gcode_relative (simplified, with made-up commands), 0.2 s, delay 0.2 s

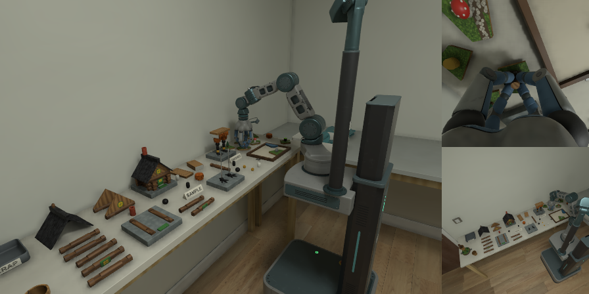R 554 -95 35, 0 0 -100, -26 96 0, 13, tips 0 -16 156, 16 0 158, 0 16 157, -17 0 157. Base. Camera -292 1153 562, 60 -73 -34, -78 -62 -4

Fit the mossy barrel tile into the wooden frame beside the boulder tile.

G91 G1 X-27.2 Y-16.6 Z23.6 A0.0 B-0.1 C-11.1 S0.0
